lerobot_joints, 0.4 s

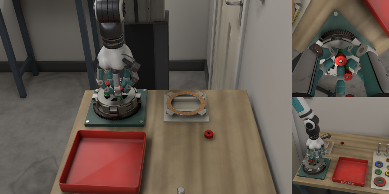R joints 0 35 120 0 25 102, 502 5 950, 0 0 -100, -21 -98 0, 31, tips 0 -24 147, 22 -7 147, 14 19 147, -13 19 146, -22 -8 147. Torso joints 816. Base. Camera 1372 173 1562, -80 -8 -59, -7 100 -5
{"j1.pos": -0.5, "j2.pos": 34.7, "j3.pos": 120.0, "j4.pos": 0.2, "j5.pos": 25.4, "j6.pos": 102.1, "grip.pos": 20, "thumb_x.pos": 0.0, "thumb_y.pos": -23.5, "thumb_z.pos": 146.7, "index_x.pos": 22.4, "index_y.pos": -7.5, "index_z.pos": 146.6, "middle_x.pos": 13.7, "middle_y.pos": 18.9, "middle_z.pos": 146.7, "ring_x.pos": -13.4, "ring_y.pos": 19.3, "ring_z.pos": 146.3, "little_x.pos": -22.5, "little_y.pos": -7.5, "little_z.pos": 146.6, "t1.pos": 815.7, "forward.pos": 0.0, "left.pos": 0.0, "turn_left.pos": 0.0}

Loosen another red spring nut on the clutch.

{"j1.pos": -0.5, "j2.pos": 34.7, "j3.pos": 119.9, "j4.pos": 0.2, "j5.pos": 25.5, "j6.pos": 106.4, "grip.pos": 5, "thumb_x.pos": 0.0, "thumb_y.pos": -20.3, "thumb_z.pos": 145.9, "index_x.pos": 18.7, "index_y.pos": -6.3, "index_z.pos": 146.9, "middle_x.pos": 10.0, "middle_y.pos": 13.9, "middle_z.pos": 146.9, "ring_x.pos": -10.2, "ring_y.pos": 13.7, "ring_z.pos": 146.8, "little_x.pos": -16.2, "little_y.pos": -5.0, "little_z.pos": 146.7, "t1.pos": 815.7, "forward.pos": 0.0, "left.pos": 0.0, "turn_left.pos": 0.0}
